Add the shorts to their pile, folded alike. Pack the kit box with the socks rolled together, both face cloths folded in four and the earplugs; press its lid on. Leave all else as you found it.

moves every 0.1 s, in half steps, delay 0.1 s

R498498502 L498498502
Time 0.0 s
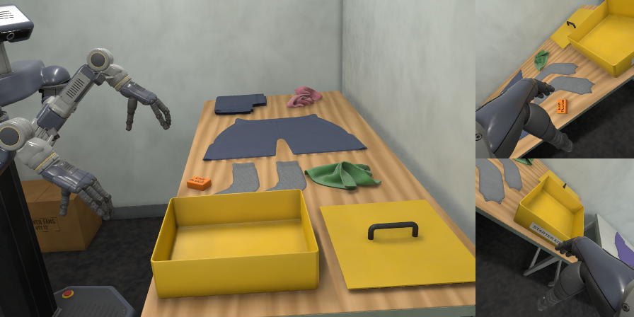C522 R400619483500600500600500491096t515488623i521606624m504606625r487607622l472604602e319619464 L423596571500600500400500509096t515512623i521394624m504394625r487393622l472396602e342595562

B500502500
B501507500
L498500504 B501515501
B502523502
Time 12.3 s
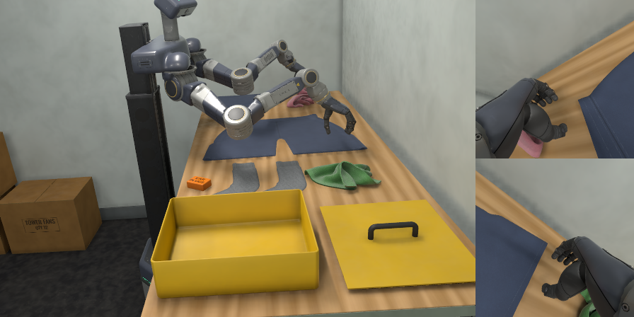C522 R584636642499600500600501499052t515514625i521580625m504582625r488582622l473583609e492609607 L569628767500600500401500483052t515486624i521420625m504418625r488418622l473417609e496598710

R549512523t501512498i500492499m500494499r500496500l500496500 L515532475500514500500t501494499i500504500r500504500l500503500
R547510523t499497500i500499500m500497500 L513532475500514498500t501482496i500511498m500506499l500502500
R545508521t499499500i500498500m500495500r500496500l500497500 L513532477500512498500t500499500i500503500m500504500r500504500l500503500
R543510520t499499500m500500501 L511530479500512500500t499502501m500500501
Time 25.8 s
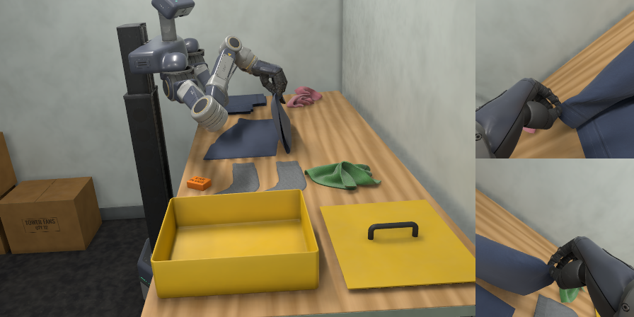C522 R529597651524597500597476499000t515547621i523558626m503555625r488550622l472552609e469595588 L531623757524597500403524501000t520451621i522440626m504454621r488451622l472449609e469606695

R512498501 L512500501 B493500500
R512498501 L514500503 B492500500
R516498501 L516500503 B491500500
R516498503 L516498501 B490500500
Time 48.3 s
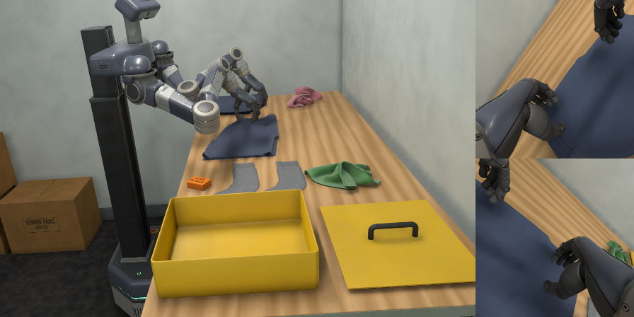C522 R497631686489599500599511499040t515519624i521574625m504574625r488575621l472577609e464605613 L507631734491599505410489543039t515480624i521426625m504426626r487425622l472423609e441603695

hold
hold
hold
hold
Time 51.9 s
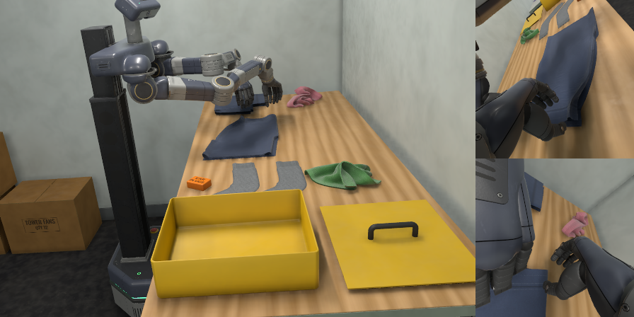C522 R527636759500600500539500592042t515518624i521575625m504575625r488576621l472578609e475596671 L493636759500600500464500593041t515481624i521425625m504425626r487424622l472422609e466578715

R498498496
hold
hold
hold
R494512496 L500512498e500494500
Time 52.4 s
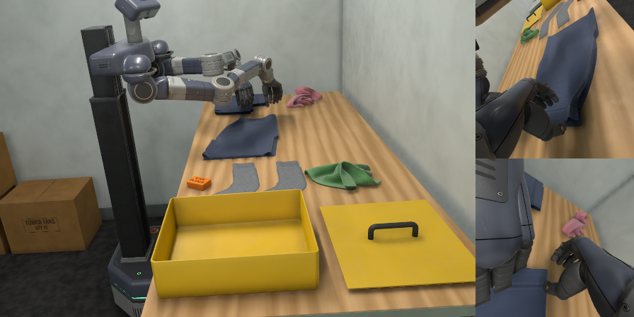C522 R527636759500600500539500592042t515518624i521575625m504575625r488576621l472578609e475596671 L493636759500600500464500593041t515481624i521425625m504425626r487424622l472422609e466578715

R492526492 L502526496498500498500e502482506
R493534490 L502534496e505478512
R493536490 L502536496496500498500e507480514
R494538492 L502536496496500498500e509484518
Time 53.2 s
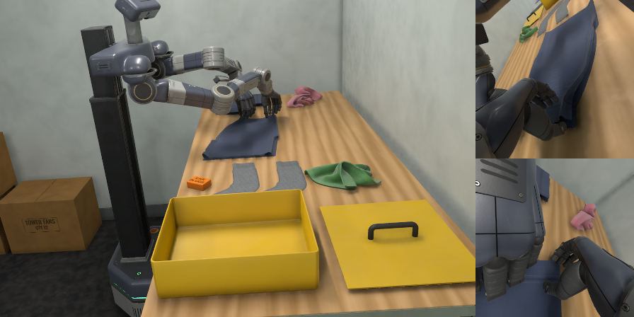C522 R525649756500600500539500592042t515518624i521575625m504575625r488576621l472578609e474605666 L494649758501600496464504593041t515481624i521425625m504425626r487424622l472422609e468573719

hold
L498498498
hold
hold
hold
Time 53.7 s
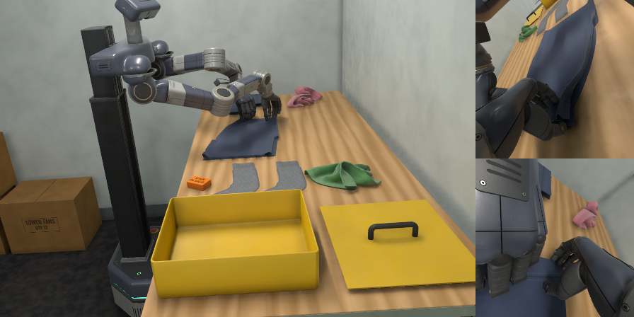C522 R524651756500600500539500592042t515518624i521575625m504575625r488576621l472578609e474606666 L494651758502600495464505593041t515481624i521425625m504425626r487424622l472422609e468574720

R498504498 L498504500
R498510498 L498512500
R498512500 L498514498
R496510500 L498512498
R496506498 L498508498
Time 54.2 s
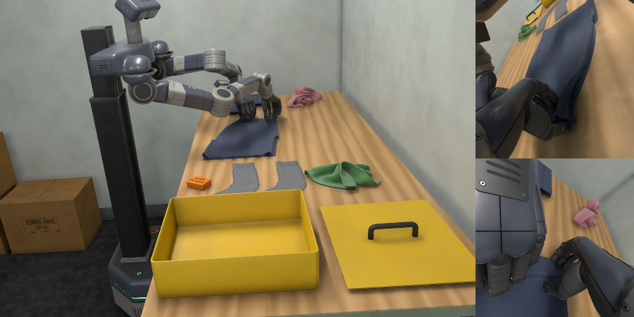C522 R525653756500600500539500592042t515518624i521575625m504575625r488576621l472578609e474607666 L494653758502600495464505593041t515481624i521425625m504425625r487424622l472422609e469576720

hold
R498504498t501500500
Lt500501500
Rt501501500r500497500l500497500 Lt500499500r500503500l500503500
Rt501510499i500495500m500497500r500494500l500494500 Lt501492499i500504500m500501500r500506500l500506500
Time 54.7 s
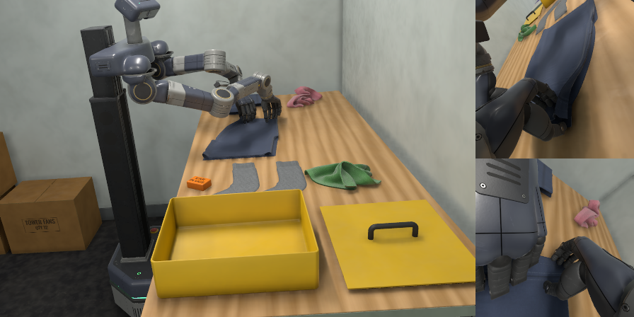C522 R524654756500600500539500592042t514518624i521575625m504575625r488576621l472578609e474607666 L494654758502600495464506593041t515481624i521425625m504425625r487424622l472422609e469576720

R496502496t502520496i500490499m500494499 L500502496t501482496i500508498m500504499
R496502494t504534489i500482496m500490497r500496500l500496500 Lt503470491i499516496m500508498r500504500
R496504494t505539483i499479493m500487496r500496500l500496500 L500502496t504464485i499521494m500512497r500503500l501503500
R496502496t503523490i499486496r500494500l500495500 L500502496t503474489r500504500l500504500
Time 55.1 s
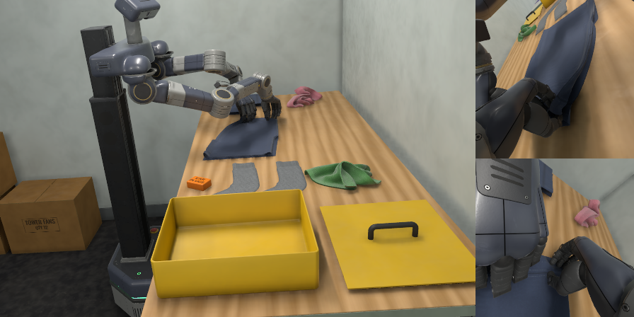C522 R524654755500600500539500592006t517543618i521561623m504567623r488570621l472571609e474607665 L495654757502600495464506593011t516460619i521435623m504431623r487430622l472428609e469576720

R496498496t500507499i500492498m500495500r500494500l500494500 L498502496t502486494i500513497m500508499r500505500l500506500
R498498494t499501501i500494499r500495500l500495500 L498500496t501494498i500511497r500505500l500505500
R498500494t499498502i500494499m500498501r500495500l501495500 L498500496t501497500i500510498m501504500r500505500l500505500
R498500494t499495503i500495500r500495500l501496500 L498502496t500499501i499509498r500505500l500504500
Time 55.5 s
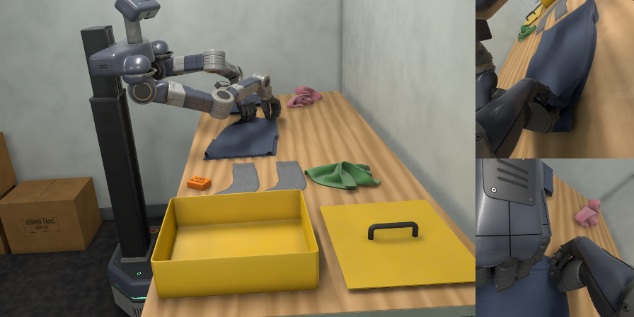C522 R524654754500600500539500592000t518548618i521562624m504562623r488563622l472564609e474608664 L495654756502600495464505593000t516452617i521437624m504438623r487436622l472435609e468576719

R496500494i500495499m500498500l500497500 L498502496m500503500l500503500
R496500494r500497500l500498500 L498502496t501498500r500503500l500502500
R496502494t499501500i500496499m500498500l500498500 L500502496t502494498i500509498m500503500l500502500
Rt500509496i500492497m500496499r500498500 L500502496t503487494i500513496m500505499r500502500
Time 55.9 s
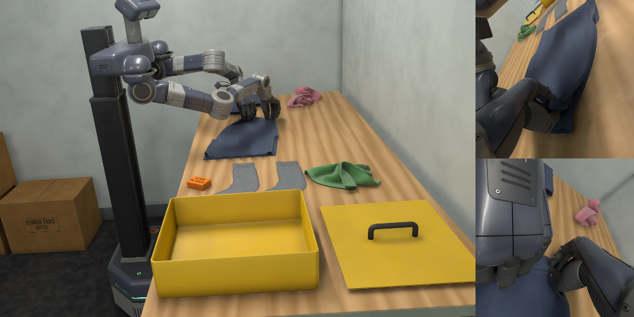C522 R523654753500600500539500592001t517543620i521559624m504560624r488559622l472561609e474608663 L495654755502600495464505593000t515455620i520439624m504440623r487440622l472439609e468576719

R498500494t501516493i500488496m501494498 L500502494t503482491i500515495m500506499r500502500l500502500
R496500494t503526486i499482493m501491497l500499500 Lt504475486i499519492m500508497r500502500
R496502494t503527485i499481492m501491497r500498500 L500502494t504474485i499520491r500502500l501502500
R498502494t503528483i499479491m500491497r500498500l500498500 L500502494t504473484i499522491m501508497r500502500
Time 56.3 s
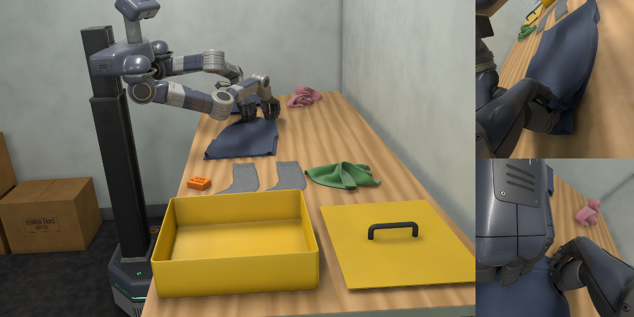C522 R523654753500600500539500592000t517546620i521560625m504558624r488558622l472559609e474609662 L496654755502600495464505593000t516454620i521440625m504443623r487443622l472441609e467576718

R498502494t503528482i498478490m500490496r500497500l500497500 L500502494t504472484m501508497l500502500
R496502494t503528483i495478491 Lt503472484m501508497r500502500l500502500
R496502494i490482493m501489496r500498500l500498500 L498502496t504474484i490516493m501510497r500502500l500503500
Ri492481492r500498500l500498500 Lt504473483r500503500
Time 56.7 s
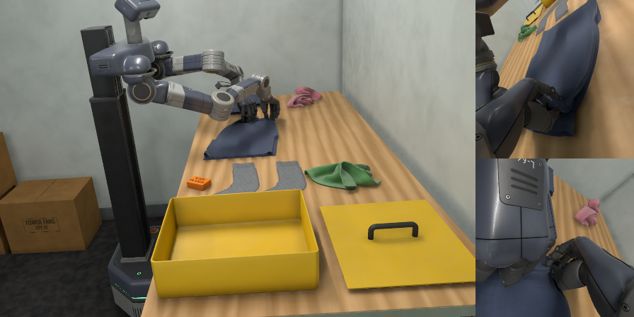C522 R522654752500600500539500592000t514550618i525557625m504558624r488555622l472556609e474609661 L496654754502600495464505593000t516451619i530445624m504443623r487445622l472443609e467576717

Rt507525484i497477489m501488495r500498499 Li491519492m500511496
Ri500475489r500498499 L498504498i494522490l500501500
Rm501488495 Lm501512495r500502500l500501500
Lt507473483
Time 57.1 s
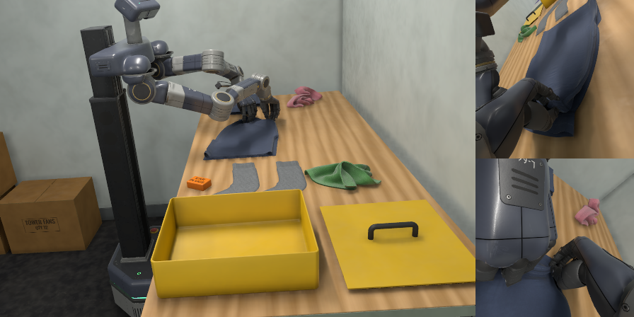C522 R523654751500600500539500592000t515550619i520560626m503557625r487553621l472555609e474609661 L496654753502600495464506593000t513450619i524443625m503443624r487447622l472445609e467576717

Rt505526484r500499500l500499500 Li496523489l500501500
Rm501488494 Lm502512495r501502499
Rr500499500
R498502498t505526483i499474488m501487494 L498502500
R498494494r500499500 L498494496
R497484490 L498486492t508473483e494486492
R497476488 L497478488i497524489l500501500e492480492
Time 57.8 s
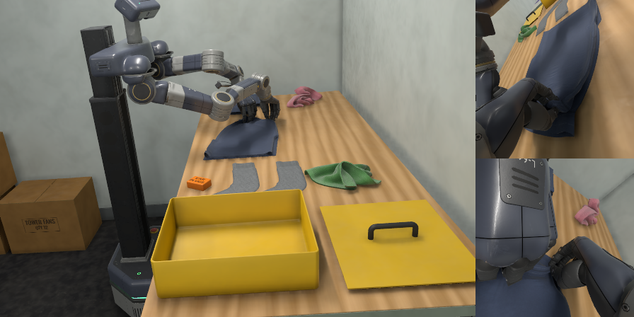C522 R523653751500600500539500592000t516551619i521560626m503557625r487552622l472554609e474609660 L496653753502600495464505593000t512450619i523442625m502442625r488448622l472446609e467575717

R497472486 L497472484m502513494
R497470484 L497470484i497525489
R497470484 L497470484m503514493
R499472482 L497472482502500500500t509473482r500501500
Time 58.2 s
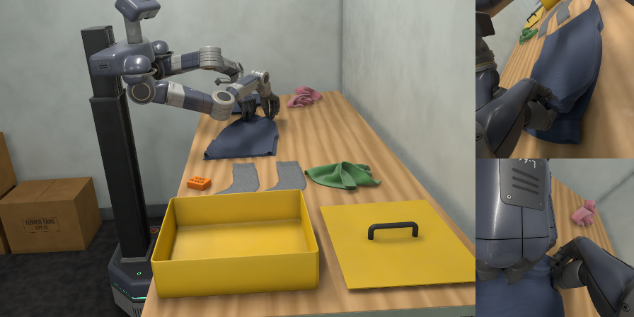C522 R522648748500600500539500592000t516551619i521560626m503557625r487552622l472554609e475607657 L496648750502600495464505593000t512449619i522442626m501442626r488448621l472447609e464571714

R499472480e505486484 L497472480504500502500t508472482i497526488
R497472480e505484482 L497472480t508472482
R497472480 L497474480502500502500
R497476480 L499474480502500500500
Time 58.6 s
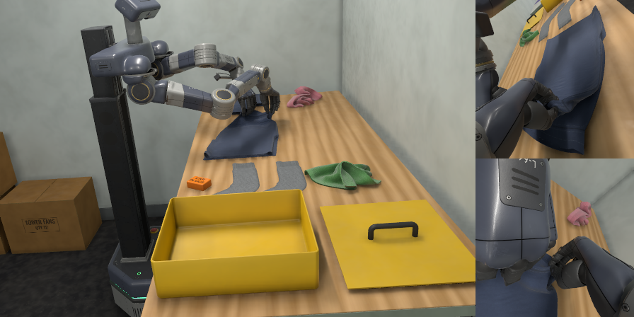C522 R522642744500600500539500592000t516551619i521560626m503557625r487551622l472554609e476605653 L496642746501600497464503593000t512449619i523442626m503442626r488449622l472447609e460567710

R499476480 L499476480504500500500
R497478482 L497478482504500502500e481508477
R497482484 L497482482e485514479
R497490490 L497490488e491506488
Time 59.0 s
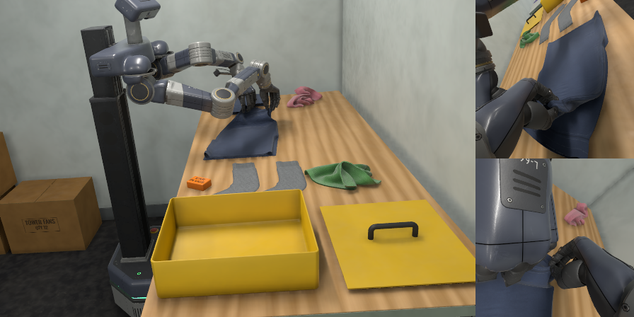C522 R522637740500600500539500592000t516551619i521560626m503557625r487551622l472554609e476603650 L496637742500600500464500593000t512449619i523442626m503442626r488449622l472447609e455566705

Le500506498
hold
hold
hold
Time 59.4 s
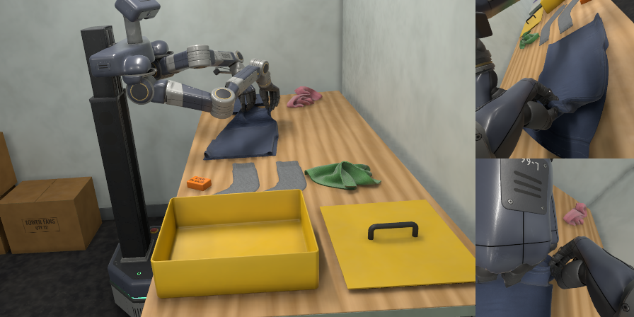C522 R522636739500600500539500592000t516551619i521560626m503557625r487551622l472554609e476603649 L496636741500600500464500593000t512449619i523442626m503442626r488449622l472447609e454567704

hold
R498506508 L498506508500498500500
R499514518 L499514518
R499520524 L499520524500496500500
R499522524 L499522524
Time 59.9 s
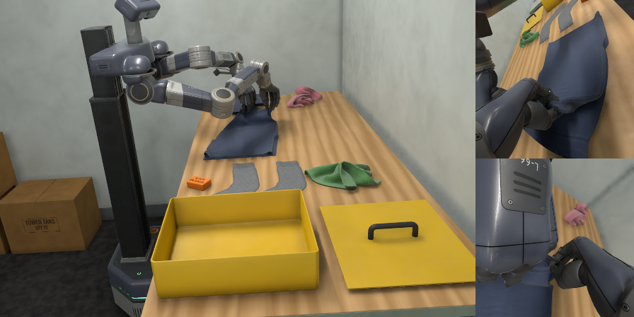C522 R522637741500600500539500592000t516551619i521560626m503557625r487551622l472554609e476603651 L496637743500600500463500593000t512449619i523442626m503442626r488449622l472447609e455568705

R497522524 L499522524500496500500
R497524522 L497524522500496498500e519510517
R497526520 L497526520502496498500
R499528520 L499526522502494500500
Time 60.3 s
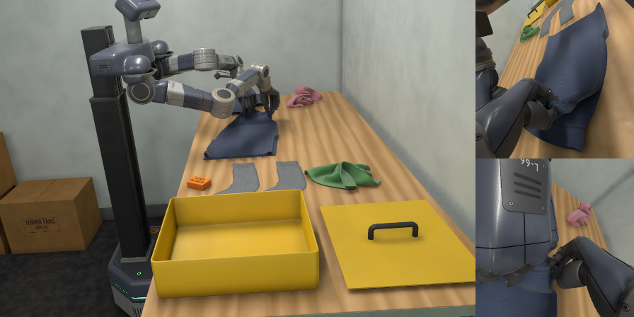C522 R522643746500600500539500592000t516551619i521560626m503557625r487551622l472554609e476605656 L496643748500600499461501592000t512449619i523442626m503442626r488449622l472447609e460571709

R499528518 L499526520500494500500
R499526516 L499526518500494500500
R497526514 L497524514500494500500
R497524510 L497520510500494500500
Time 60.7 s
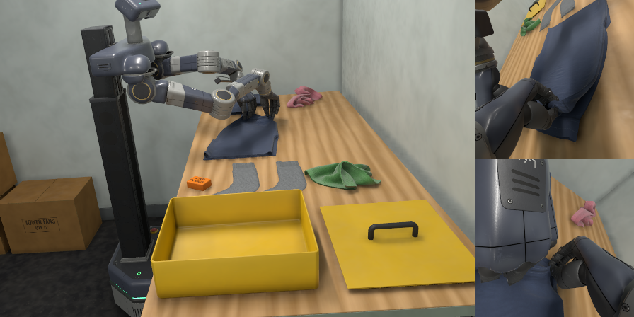C522 R523649750500600500539500592000t516551619i521560626m503557625r487551622l472554609e475607660 L496649752500600500457500590000t512449619i523442626m503442626r488449622l472447609e463575711

R498512504 L498512506
R498502500
hold
hold
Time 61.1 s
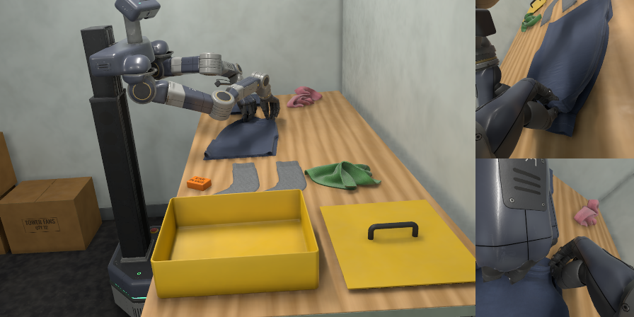C522 R522652752500600500539500592000t516551619i521560626m503557625r487551622l472554609e474608661 L496652754500600500454500589000t512449619i523442626m503442626r488448622l472447609e464577713

L496498500500500498500t508474484i497525489
L496496502498498498500t506487493i497516493m501509496r500498500l500497500
L496496502t503507502i498505498m501502498r500493500l500495500
L496498504498498498500t503516505i499499499m501499499r500493500l500493500
L496498504498500498500t504522505i499495499m502495499r500491500l500491500
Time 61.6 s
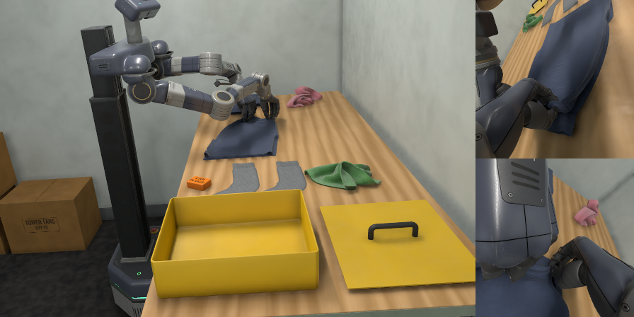C522 R522652752500600500539500592000t516551619i521560626m503557625r487551622l472554609e474608661 L496651754500600499454501589000t512450619i522441626m502441626r488445622l472445609e464577713

L496498502496500498500t503517504i499497500m501497500r500496500l500494500
L496498502t501511501i500494500m500494500r500494500l500492500
L494498502498498498500t500503500l500495500e504492508
L494496504498498498500t500503499i500494500m500494500r500494500l500494500
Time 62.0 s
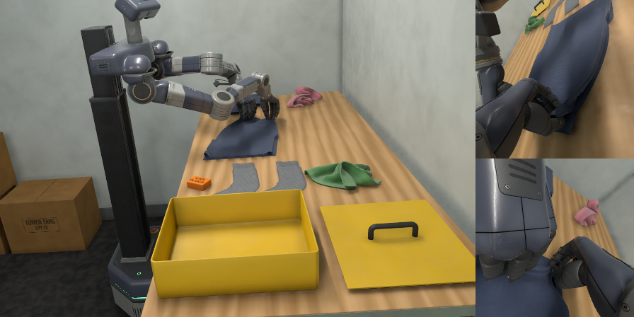C522 R522652752500600500539500592000t516551619i521560626m503557625r487551622l472554609e474608661 L495651755502600496453504588020t516472625i521437625m504437625r488437622l472436609e465577715

L496496504498500498500t500501499i500497500m500497500
L498498502498500498500t500504500i500495500m500495500r500495500l500495500
L496498502496498498500r500496500
Lt500505500i500495500m500495500r500495500l500495500
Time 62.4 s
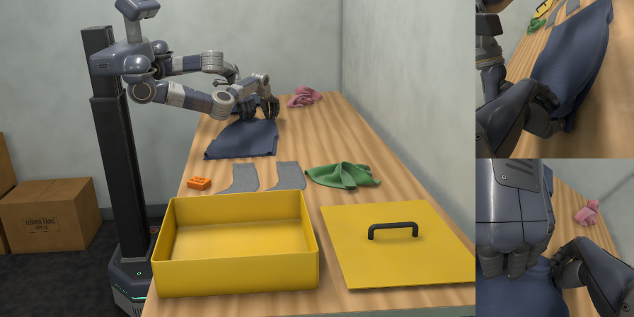C522 R522652752500600500539500592000t516551619i521560626m503557625r487551622l472554609e474608661 L495651756503600495453506588028t515475624i521432625m504432625r488431622l472429609e466576716

L496496502498500498500
L496496502498500498500t500506500i500495500m500495500r500495500l500495500
L496498504498498498500t500504500
L496498502498498498500t500506500i500495500m500495500r500495500l500494500
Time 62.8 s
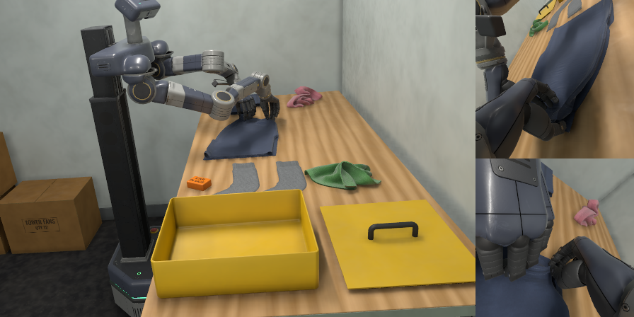C522 R522652752500600500539500592000t516551619i521560626m503557625r487551622l472554609e474608661 L494650756504600493452508587039t515480624i521426625m504426625r488426622l472424609e467576717

L496498502t500504500i500496500
L496498502498500500500
L498498500m500499500
hold
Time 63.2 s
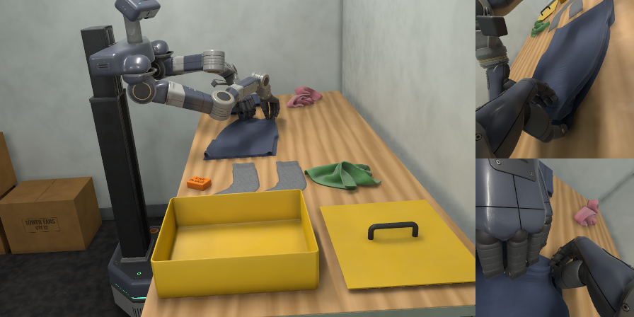C522 R522652752500600500539500592000t516551619i521560626m503557625r487551622l472554609e474608661 L494650757505599491452510587049t515486624i521421625m504421625r488421622l472418610e468576718

hold
L500504498500498500500
L502510496
L502512494500498500500
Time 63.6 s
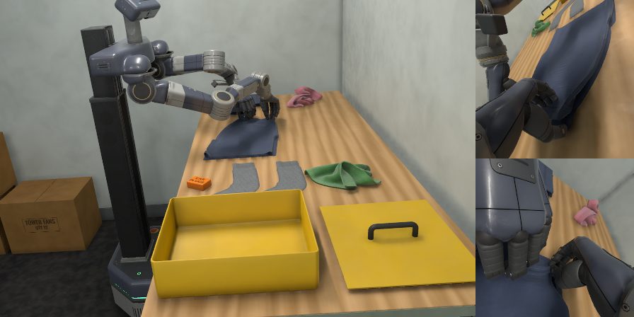C522 R522652752500600500539500592000t516551619i521560626m503557625r487551622l472554609e474608661 L494651757505599491451510586050t515486624i521421625m504421625r488421622l472418610e468576718

L502510494502496500500
L502510494
L502510494500498500500
L500506494500498500500
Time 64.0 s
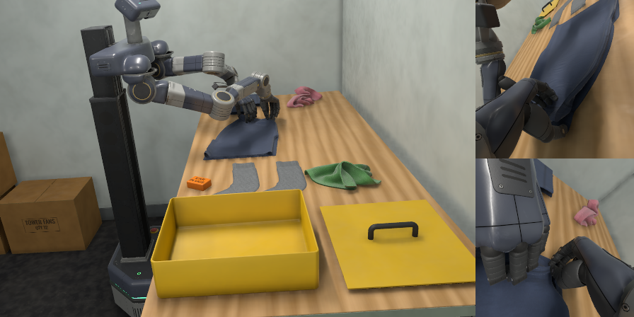C522 R522652752500600500539500592000t516551619i521560626m503557625r487551622l472554609e474608661 L495654756505600492449510585050t515486624i521421625m504421625r488421622l472418610e467577717

Lt500499500
hold
hold
L500504498500500500500t501495500i500502500m500501500r500505500l500506500
L500504496t501487499i500506500m500503500
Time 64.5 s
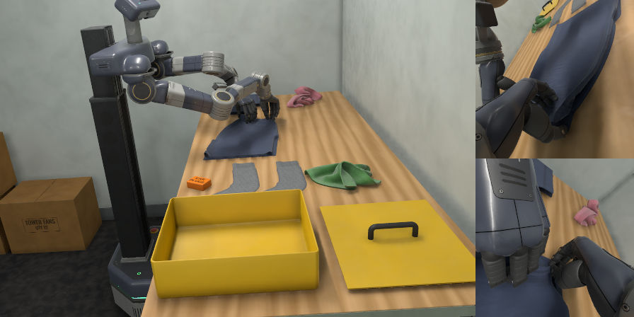C522 R522652752500600500539500592000t516551619i521560626m503557625r487551622l472554609e474608661 L495654755505600492448509585051t515487624i521421625m504421625r488421622l472418610e467577717

L500504496t502479497i500510499m500505499
L502504496t502478496i499511499m500507499r500504500l501503500
L502502496t501483496i499510498m500508499r500506500l501505500
L500500496t501489497i500509498m500508499r500507500l500507500
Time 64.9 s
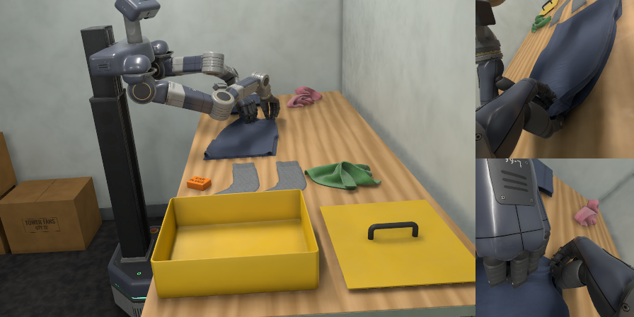C522 R523652752500600500539500592000t516551619i521560626m503557625r487551622l472554609e474608661 L496654754505600492448509585022t516466621i521431624m504427624r488427622l472425610e467578716

L500500496498500498500t500497500i500505500r500506500l500507500
L500500496t500502501m500504500r500506499l500506500
Lt499505503i500500501
L500500496498500498500t499504502r500504500l500503500
